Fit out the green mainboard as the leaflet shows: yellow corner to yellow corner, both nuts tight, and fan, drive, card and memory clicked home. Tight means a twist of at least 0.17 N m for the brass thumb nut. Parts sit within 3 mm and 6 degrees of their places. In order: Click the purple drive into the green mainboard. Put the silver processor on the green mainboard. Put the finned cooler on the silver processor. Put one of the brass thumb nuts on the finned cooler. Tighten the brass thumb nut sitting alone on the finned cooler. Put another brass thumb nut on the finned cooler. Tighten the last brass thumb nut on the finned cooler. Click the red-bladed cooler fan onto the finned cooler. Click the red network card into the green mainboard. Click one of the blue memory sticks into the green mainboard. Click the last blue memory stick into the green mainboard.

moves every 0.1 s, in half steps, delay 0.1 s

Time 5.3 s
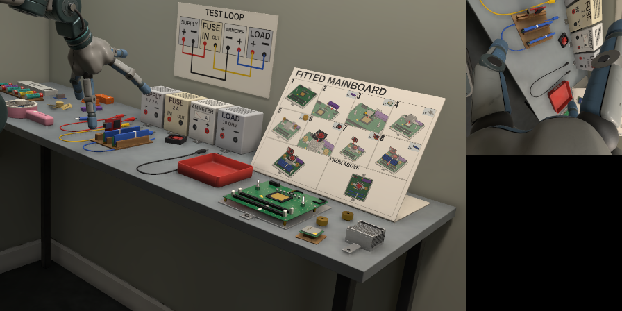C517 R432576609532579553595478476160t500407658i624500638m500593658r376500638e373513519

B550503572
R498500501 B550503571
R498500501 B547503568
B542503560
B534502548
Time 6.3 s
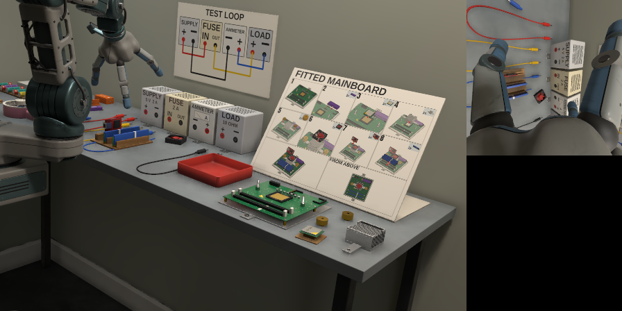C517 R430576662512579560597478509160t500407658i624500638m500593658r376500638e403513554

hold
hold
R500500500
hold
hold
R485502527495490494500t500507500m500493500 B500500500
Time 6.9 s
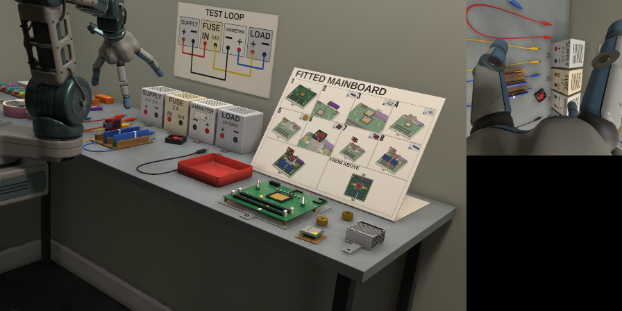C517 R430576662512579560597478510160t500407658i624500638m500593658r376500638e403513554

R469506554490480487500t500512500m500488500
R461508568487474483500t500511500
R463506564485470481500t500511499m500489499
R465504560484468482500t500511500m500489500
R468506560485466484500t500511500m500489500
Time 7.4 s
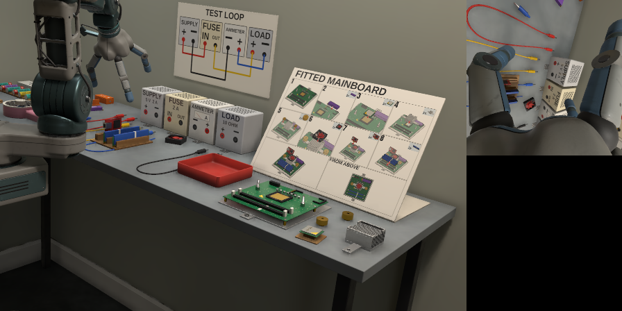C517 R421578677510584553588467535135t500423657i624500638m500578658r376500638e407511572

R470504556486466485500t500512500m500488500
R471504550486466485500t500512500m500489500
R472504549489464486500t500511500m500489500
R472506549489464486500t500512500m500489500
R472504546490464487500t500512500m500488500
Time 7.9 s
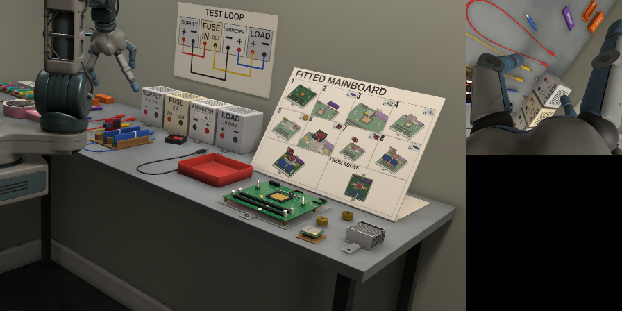C517 R413579691506589545566463565102t500441658i624500638m500562658r376500638e407510590

R472504546490464487500t500512500m500488500
R476504544492464486500t500512500m500488500
R476504544493462488500t500512500m500488500
R475504547493462488500t500512500m500488500
R474504545490462487500t500513500m500487500
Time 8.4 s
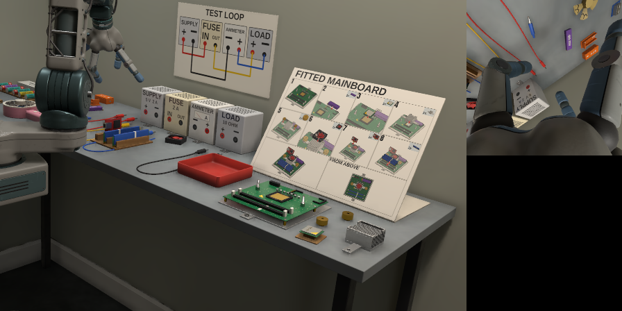C517 R405580704502592538532463587063t500461658i624500638m500543658r376500638e405512605

R474504545490464487500t500513500m500487500
R474504545490464487500t500506500m500487500
R474506545489464489500t500506500m500494500
R474506545487464490500m500494500
R475504547487464490500t500505499m500494498
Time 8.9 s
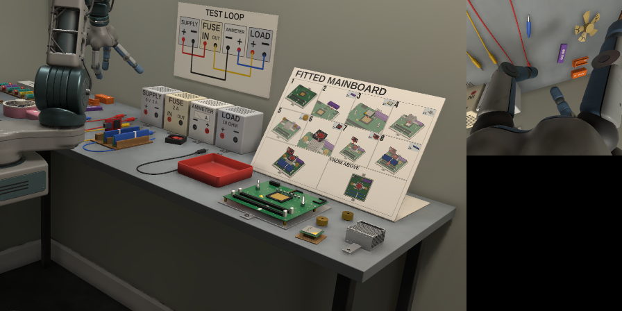C517 R399582714500596529500471596039t500472658i624500638m500531658r376500638e401516623

R475504547487464490500t500512495i497500502m500481493r503500502
R474506548486464491500t500499500i500500499m500498500r500500499
R472508549484464492500t500497501i501500499r499500499
R471510550482466493500
R469516552484466495500
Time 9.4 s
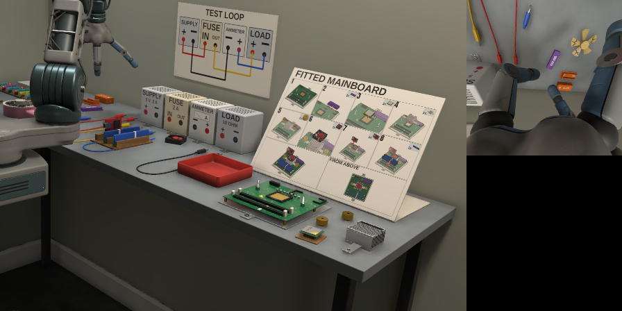C517 R391584728500599513464488592033t500474657i625500638m500526657r375500638e395524645

R472528552484464495500
R475540547483466498500
R483550531486472498500
R494552512490478500500
R498532501494486499500
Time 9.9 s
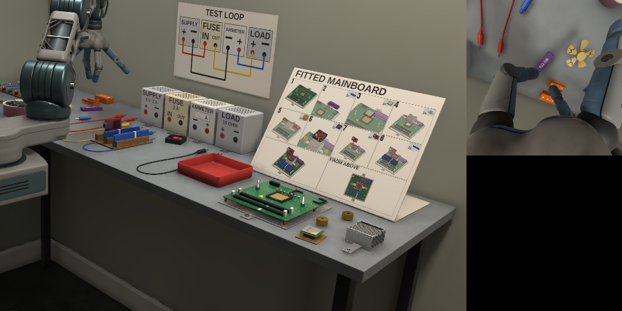C517 R387594735500600501441500581034t500473657i625500637m500527658r375500637e388536663

R500512500
hold
hold
hold
hold
R500502497500544500500
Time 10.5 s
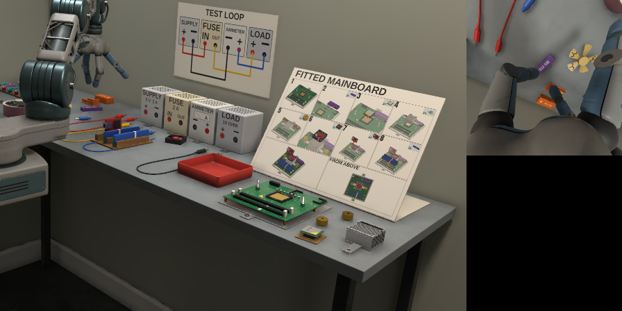C517 R387596735500600500439500580034t500473657i625500637m500527658r375500637e388537664

R499504496500588500500e497486492
R498504494500606500500
R498502494500606500500
R501502494500606500500
R501502494502606499500
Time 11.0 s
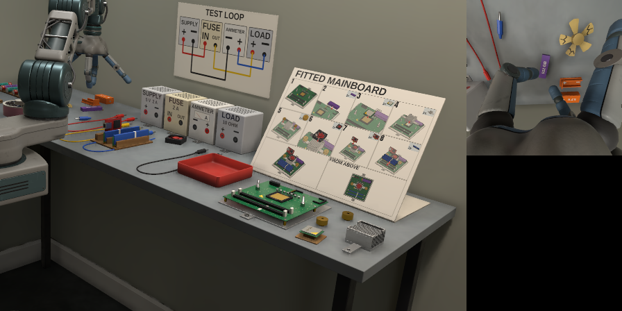C517 R386597734500600499515501599034t500473657i625500637m500527658r375500637e387534662

R498504494500606500500
R499502496500606500500
R502502496500606500500
R499502496500606500500
R499502496500606500500
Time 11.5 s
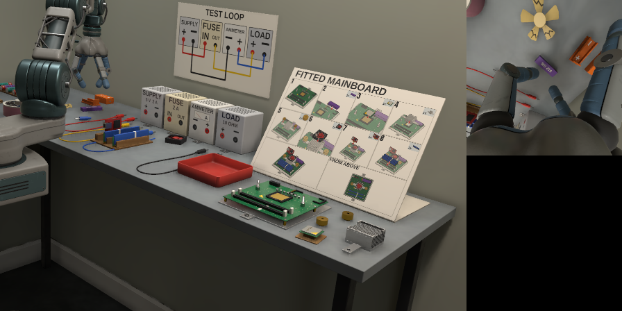C517 R386597733500600500594500534034t500473657i625500637m500527658r375500637e385531661

R499504496500606500500
R499504496502606499500
R500502493502606499500e500492493
R500504493500606500500
R502504493500598500500
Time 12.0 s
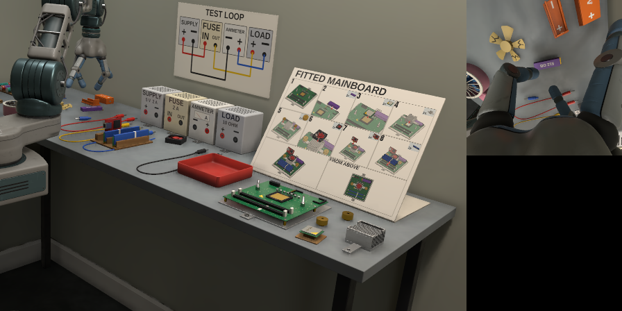C517 R386598732500600500586500450034t500473657i625500637m500527658r375500637e384528660

R499502496500562500500
hold
hold
R500502500500500500500
hold
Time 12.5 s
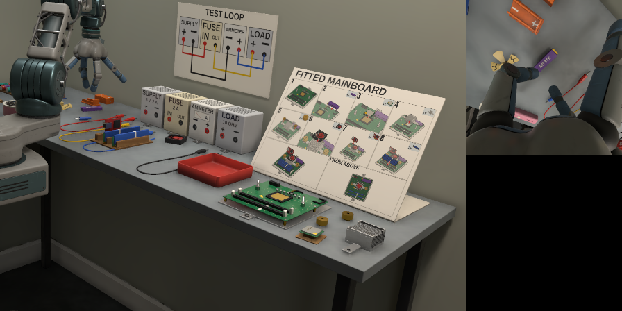C517 R386599731500600500562500422034t500473657i625500637m500527658r375500637e384528659

hold
R503530513
R503560523
R501570522
R499560508
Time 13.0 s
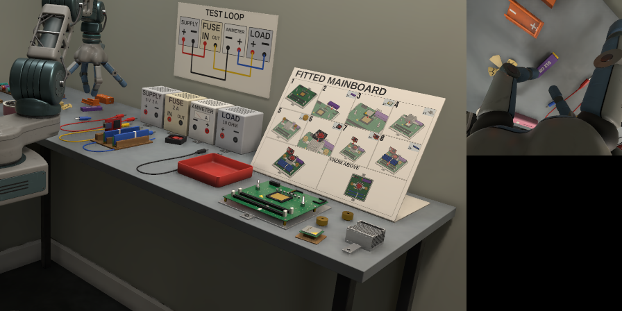C517 R386609734500600499562499421034t500473657i625500637m500527658r375500637e384532663

R500546500
R502536499
R500520500
hold
R500500500
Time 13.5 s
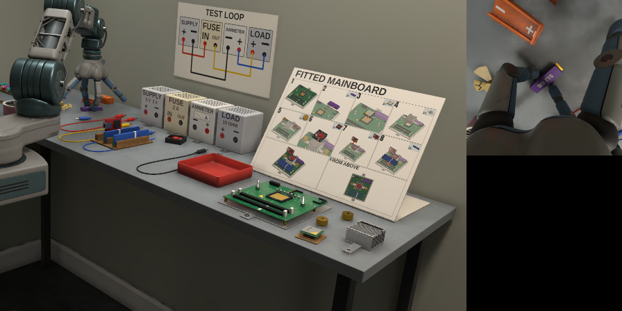C517 R386617734500600500562500422034t500473657i625500637m500527658r375500637e384533665

hold
Rt500505500m500495500
hold
R503500500501500502500t500505500m500495500
Rt500505500m500495500
Rt500505500m500495500
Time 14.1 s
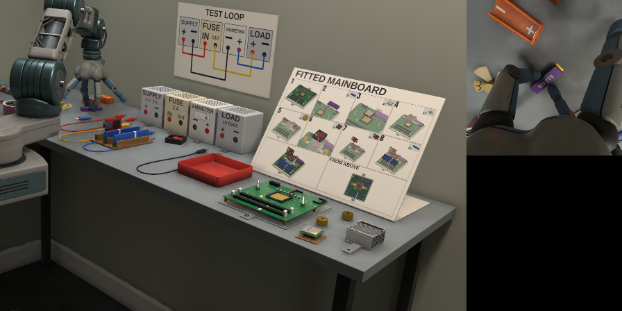C517 R386617735500600500562500422024t500478658i625500637m500522658r375500637e384533664

Rt500505500m500495500
Rt500501500m500499500
Rt500504497i498500502m500492496r502500502
Rt500509495i494500506m500485492r506500506
Rt500510495i502500498m500483491r498500498
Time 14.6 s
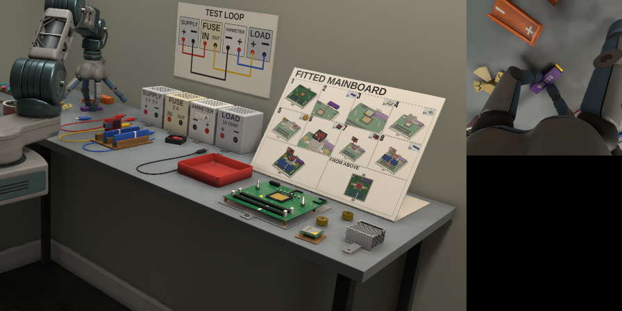C517 R386617735500600500562501422017t500482657i623500639m500518657r377500639e384533664

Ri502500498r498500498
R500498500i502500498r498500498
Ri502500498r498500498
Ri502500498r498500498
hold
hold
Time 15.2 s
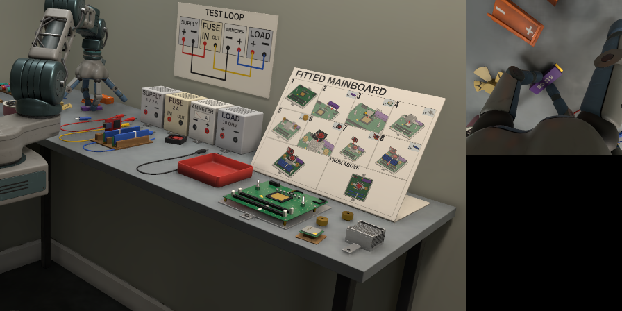C517 R386617735500600500562501422017t500482657i626500636m500518657r374500636e384533664

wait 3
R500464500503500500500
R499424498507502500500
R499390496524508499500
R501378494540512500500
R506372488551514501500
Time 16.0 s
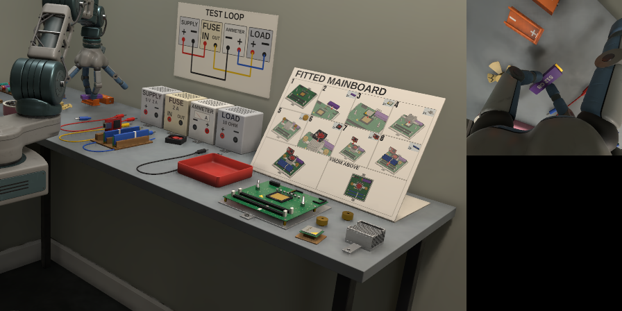C517 R386596735500599517558514420004t500487655i626500636m500510654r374500636e384522652

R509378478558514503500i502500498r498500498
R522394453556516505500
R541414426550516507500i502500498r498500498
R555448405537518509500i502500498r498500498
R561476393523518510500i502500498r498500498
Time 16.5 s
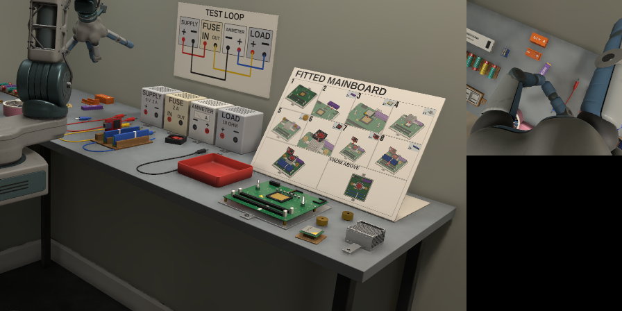C517 R393572724502582558547550427000t500490654i628500634m500506651r372500634e390510611

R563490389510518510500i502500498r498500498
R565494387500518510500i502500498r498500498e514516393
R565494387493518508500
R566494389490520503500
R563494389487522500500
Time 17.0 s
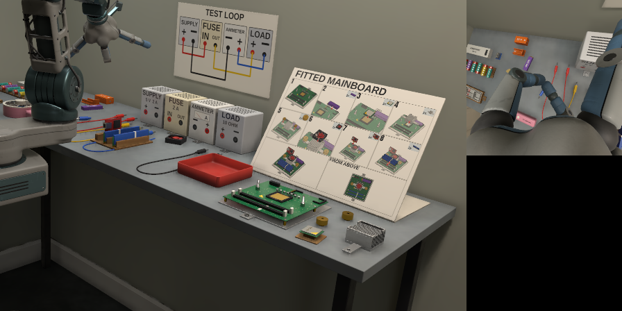C517 R410569695507578562529558424000t500490654i630500632m500506651r370500632e392515581

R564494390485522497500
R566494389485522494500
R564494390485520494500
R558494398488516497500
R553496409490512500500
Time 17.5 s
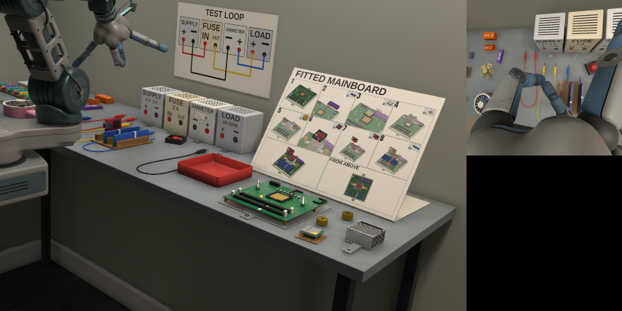C517 R427567666520583552516550415000t500490654i630500632m500506651r370500632e385522565

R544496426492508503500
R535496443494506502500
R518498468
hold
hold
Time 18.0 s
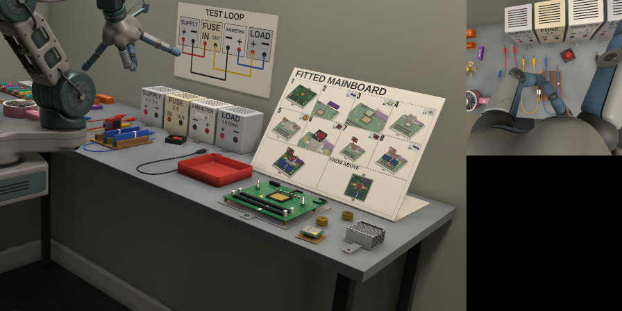C517 R436566651522585547511546412000t500490654i630500632m500506651r370500632e383523560

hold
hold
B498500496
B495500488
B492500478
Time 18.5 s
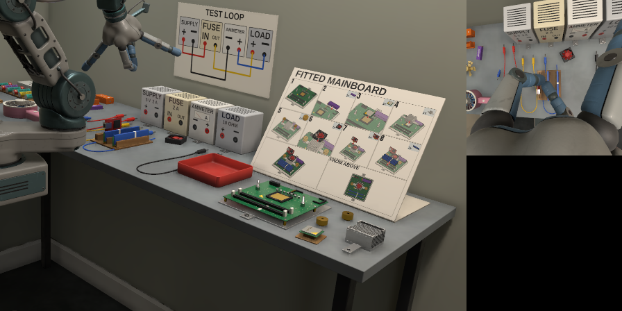C517 R437566648523585546509546411000t500490654i630500632m500506651r370500632e383522559

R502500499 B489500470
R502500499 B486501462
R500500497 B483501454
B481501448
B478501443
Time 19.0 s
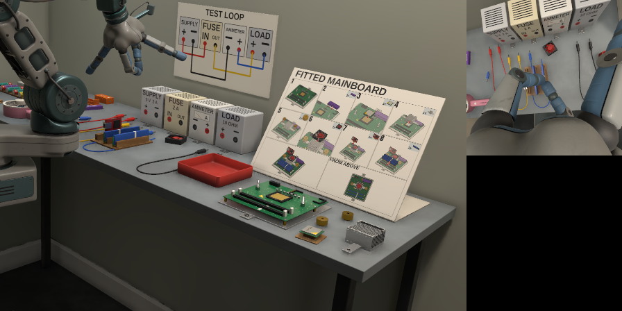C517 R443566630530585543496546411000t500490654i630500632m500506651r370500632e376522549

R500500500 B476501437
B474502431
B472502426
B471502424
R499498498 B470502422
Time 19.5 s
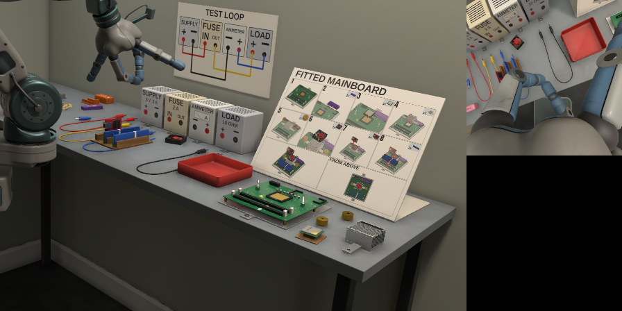C517 R447566595540585533473546415000t500490654i630500632m500506651r370500632e361522535

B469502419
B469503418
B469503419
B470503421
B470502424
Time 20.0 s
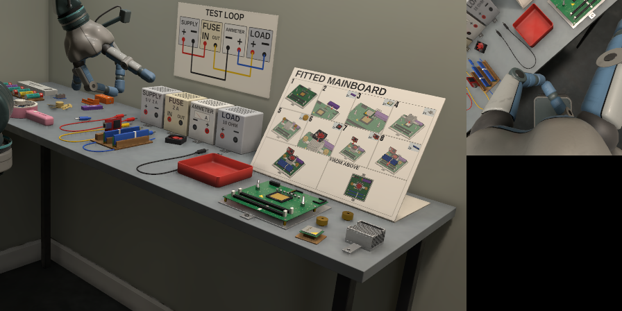C517 R439566554548585519448546428000t500490654i630500632m500506651r370500632e339522523

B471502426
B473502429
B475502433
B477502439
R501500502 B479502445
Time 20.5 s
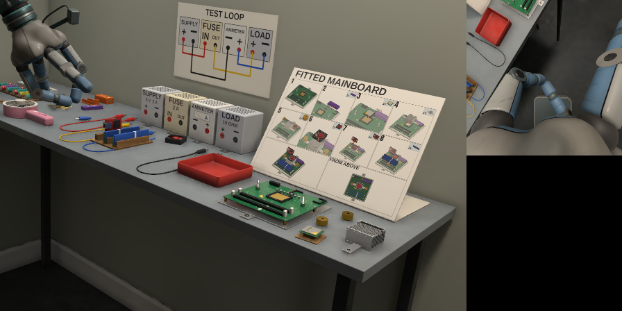C517 R423566523552585506431546444000t500490654i630500632m500506651r370500632e319522520

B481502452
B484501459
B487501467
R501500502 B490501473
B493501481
